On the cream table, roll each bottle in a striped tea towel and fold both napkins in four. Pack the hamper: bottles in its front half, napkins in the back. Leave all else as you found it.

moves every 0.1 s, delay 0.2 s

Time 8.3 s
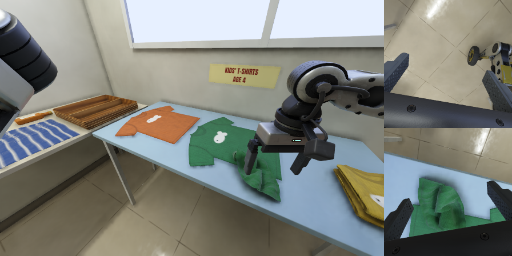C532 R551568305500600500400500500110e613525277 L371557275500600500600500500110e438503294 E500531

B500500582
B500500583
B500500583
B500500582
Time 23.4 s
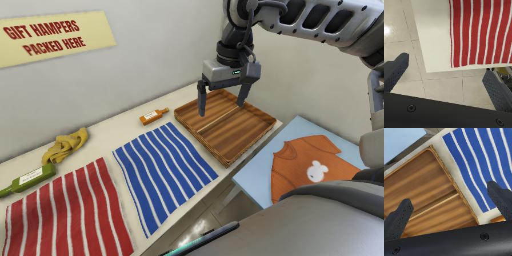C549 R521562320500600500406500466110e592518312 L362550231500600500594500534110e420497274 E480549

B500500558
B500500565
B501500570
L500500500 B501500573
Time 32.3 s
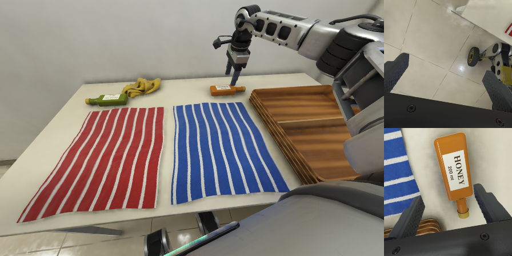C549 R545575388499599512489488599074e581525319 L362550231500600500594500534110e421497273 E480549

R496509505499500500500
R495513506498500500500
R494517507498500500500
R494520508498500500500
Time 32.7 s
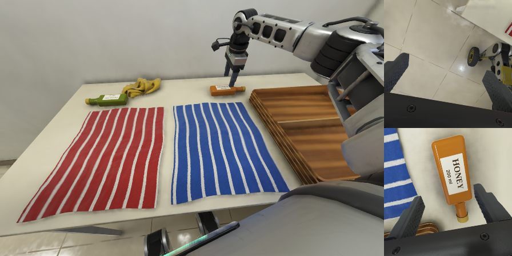C549 R543579390499599511489489599074e577527321 L362550231500600500594500534110e421497273 E480549

R495521507
R497521506499500500500
R499520504
R499517503499500500500
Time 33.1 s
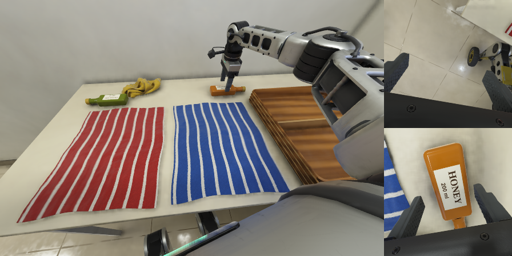C549 R541588393499600508489492599074e571531323 L362550231500600500594500534110e421497273 E480549

R500512501
R500508501
hold
hold
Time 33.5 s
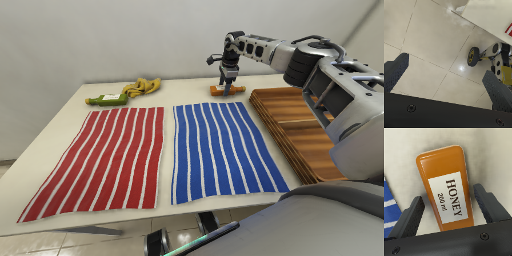C549 R541594394499600507489493599074e568534324 L362550231500600500594500534110e421497273 E480549

hold
R500500500500500500460
R500500500500500500460
R500500500500500500460
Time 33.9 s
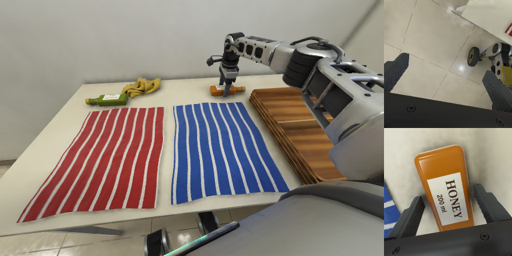C549 R541594394499600507489493599057e568534324 L362550231500600500594500534110e421497273 E480549

R500500500500500500490
R500500500500500500490
R500500500500500500490
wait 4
R500496499
R499491498
R499483497
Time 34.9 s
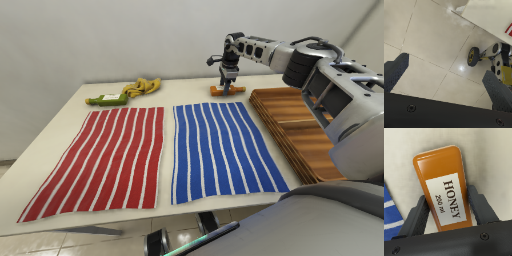C549 R541594394499600507489493599055e568534323 L362550231500600500594500534110e421497273 E480549

R498478494
R496475488
R493476482
R492484476e519487494
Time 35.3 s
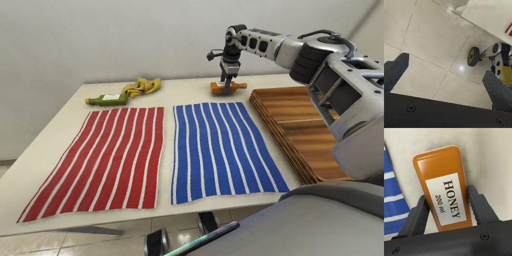C549 R540586391499600507489493599055e573530322 L362550231500600500594500534110e421497273 E480549

R490493471499500499500e519493493
R489498469e518499493
R489499469e516497493
R489499469
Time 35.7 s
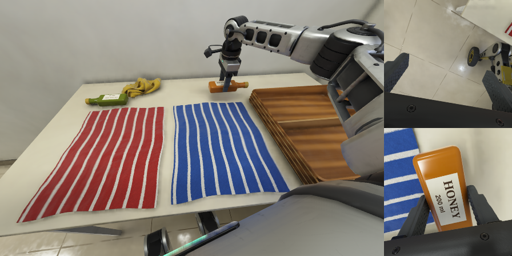C549 R535582379500600507489493599055e581527319 L362551231500600500594500534110e421497273 E480549

R489498470
R489499470
R488499469
R488499469499500500500
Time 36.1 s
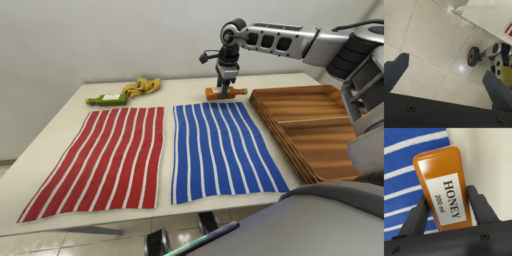C549 R531582366500600507489493599055e587526317 L362550231500600500594500534110e421497273 E480549

R489499470
R489499470
R489499469
R489499469
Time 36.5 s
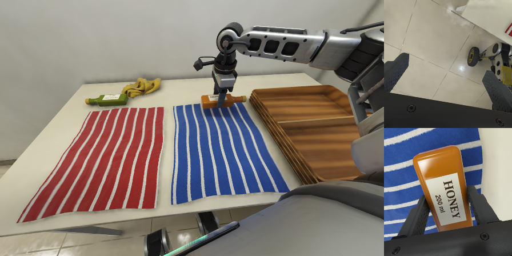C549 R525582352500600506489494599055e589526315 L362550231500600500594500534110e421497273 E480549

R489499469499500500500
R489499469
R489501470
R490506472499500500500
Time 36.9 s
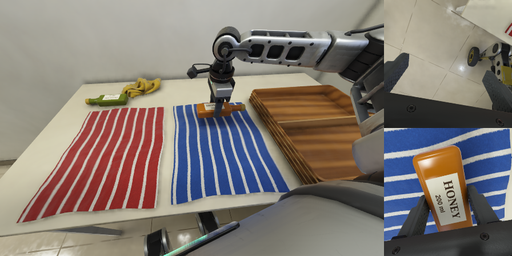C549 R520581338500600506489494599055e590526315 L362550231500600500594500534110e421497273 E480549

R491512475
R495517483499500500500
R499519492e498505501
R501516497499500500500e500503500
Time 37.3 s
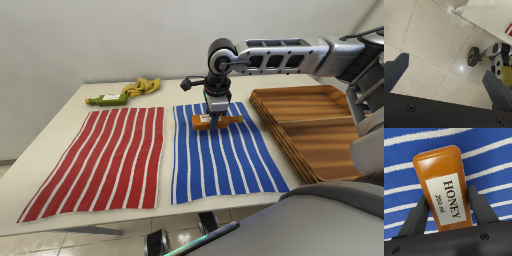C549 R517587328500600505489495599055e589528316 L362550231500600500594500534110e421497273 E480549

R500511498499500500500
hold
hold
hold
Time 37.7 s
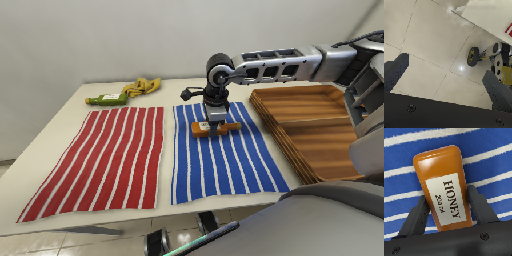C549 R517592327500600503489497599055e588529316 L362550231500600500594500534110e421497273 E480549

R500500500
R500501500
R500502500
R500502500
R500502500
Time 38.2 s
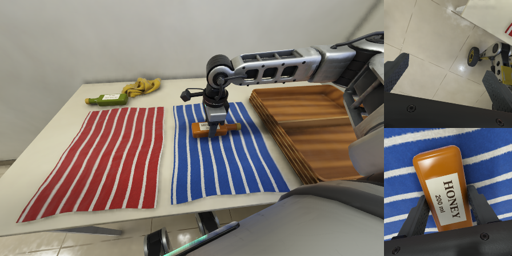C549 R517592327500600503489496599055e588529316 L362550231500600500594500534110e421497273 E480549

R500502500
R500502500
R500502500
hold
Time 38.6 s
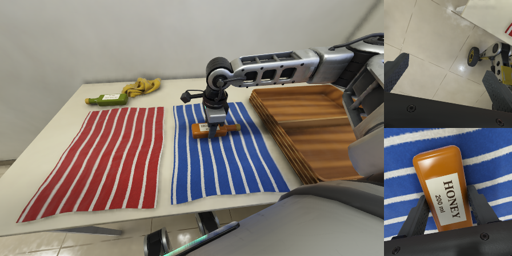C549 R517594327500600504489496599055e588530316 L362550231500600500594500534110e421497273 E480549

hold
hold
R500502500500500500520
hold
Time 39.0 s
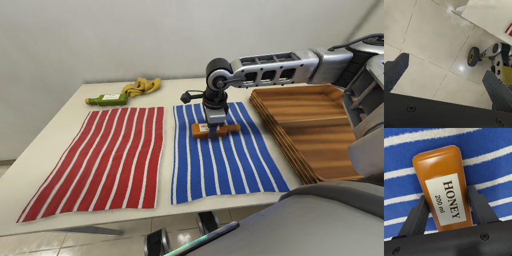C549 R517594327500600504489496599055e588530316 L362550231500600500594500534110e421497273 E480549

hold
R500500500
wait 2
R500497500
R500491500
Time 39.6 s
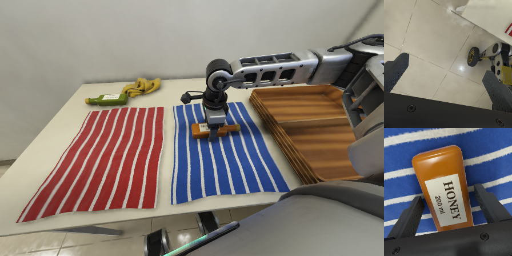C549 R517594327500600504489496599075e588530316 L362550231500600500594500534110e421497273 E480549

R500484500
R500478500
R500475500
R500474500
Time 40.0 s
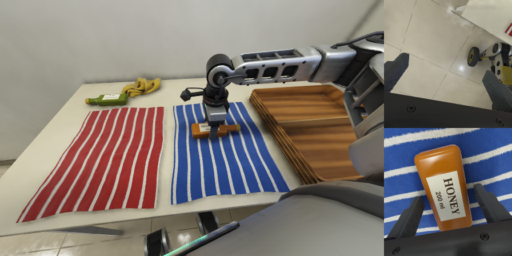C549 R517589327500600504489496599075e589527316 L362550231500600500594500534110e421497273 E480549

R500477500
R500482500
R500489500
hold
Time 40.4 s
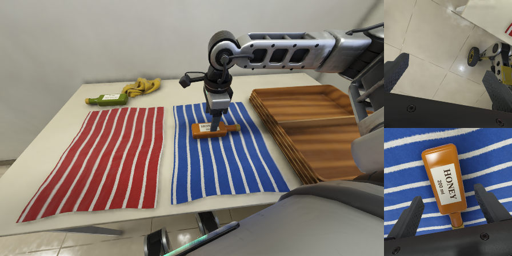C549 R517579327500600504489496599075e589524315 L362550231500600500594500534110e421497273 E480549

hold
R500500500
hold
B500500496
B500500483
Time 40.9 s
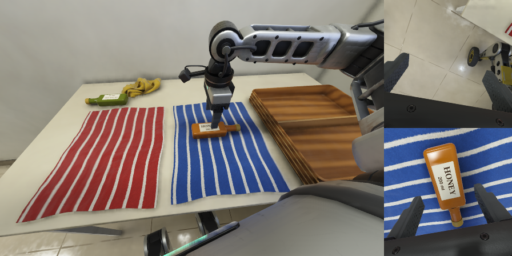C549 R517577327500600504490496599075e589523315 L362550231500600500594500534110e421497273 E480549

B500500466
L501500501 B500500451
R501500500 L501500502 B500500441
R501500500 B500500436
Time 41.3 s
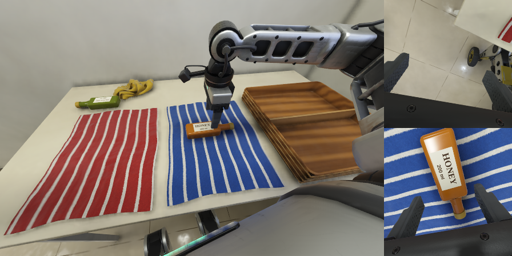C549 R517577327500600504490496599075e589523315 L362550231500600500594500534110e421497273 E480549

R501500500 B500500438
B500500445
B500500457
B500500472
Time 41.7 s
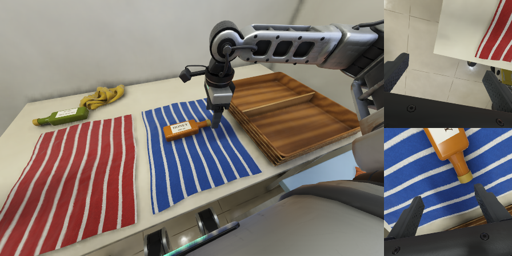C549 R517577327499600504490496599075e589523315 L362550231500600500594500534110e421497274 E480549

R499500500 L499500499
R498500500 L499500498
hold
hold
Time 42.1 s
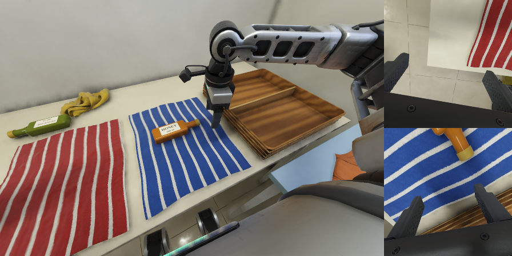C549 R517577327500600504489496599075e589523315 L362550231500600500594500534110e421497273 E480549

hold
E503500
E518500
E538500
E548500
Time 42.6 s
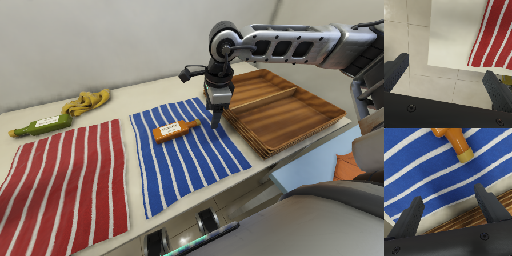C549 R518577327500600504490496599075e589523315 L362550232500600500594500533110e421497274 E480549

E539500
hold
hold
hold
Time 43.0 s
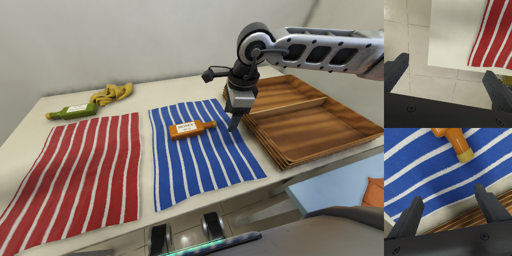C549 R534577322500600504508496600075e603523298 L365550256500600500599500517110e430497287 E490549

hold
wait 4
L499498499499499501500
L498496499498498501500
L498493498496497502500
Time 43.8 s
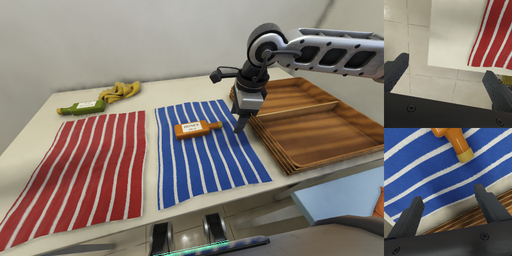C549 R536577322500600504510496599075e604523296 L365550259500600500599500515110e431497289 E491549

L497491498495495503500
L497488498494494504500e503511506
L496485498492493505500
L496483499491491506500
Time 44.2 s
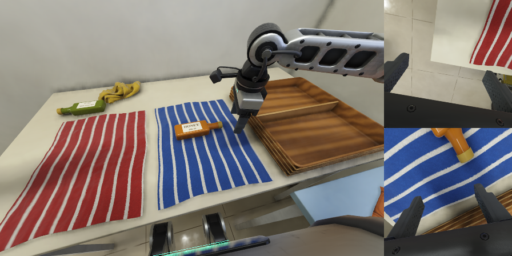C549 R536577322500600504510496599075e604523296 L364546258496600494598505521110e432500290 E491549

L497480499491490507500e505514507
L498477501490489508500e505516507
L499475503488488510500e507517507
L501472506487487512500e508521508
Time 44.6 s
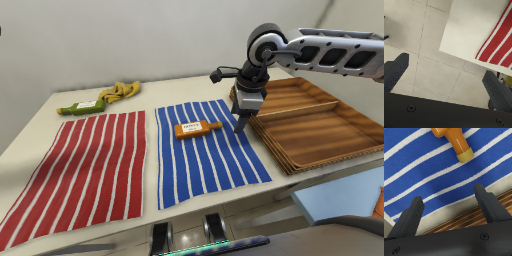C549 R536577322500600504510496599075e604524296 L363538257488597479593518533110e434506293 E491549

L504470509487487514500e509523508
L507470512487486516500e510524507
L511469517487486519500e511525506
L515468521487486522500e512529506
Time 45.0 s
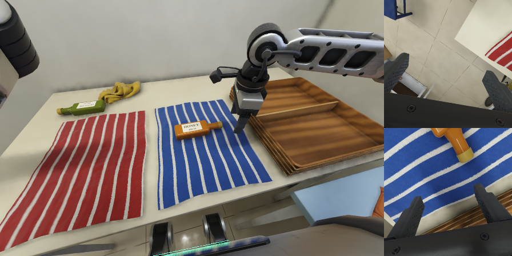C549 R536577322500600504510496599075e604524296 L364525260476587457579543544110e438515296 E491549

L520469526487486524500e511528505
L525472531487487526500e512529503
L531475535488488529500e514532501
L537479539490490533500e516534499
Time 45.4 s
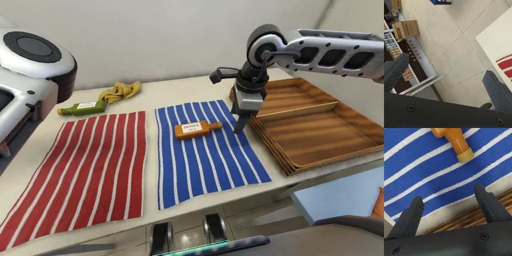C549 R536578322500600504509496599075e604524296 L371512271461565435548575546110e444529298 E491549

L540484541491493534500e515534497
L540490542491497533500e511533496
L535494542490503529500e506533494
L528498541488508523500e500531493
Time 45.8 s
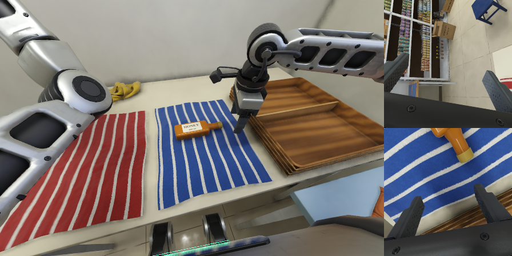C549 R536577322500600504510496599075e604524296 L388503288446530421499593536110e450543297 E491549

L521501540485511518500e493529493
L517503540482512515500e488528492
L517504539481511515500e486525491
L520506537481510516500e484523491
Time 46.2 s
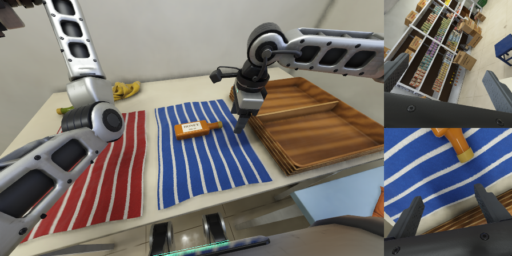C549 R536577322500600504510496599075e604523296 L400502307431494428470593520110e448556294 E491549

L523509537480510516500e483522490
L525514537480509517500e483521489
L529516533480508519500e483519489
L538511526483505523500e482514490
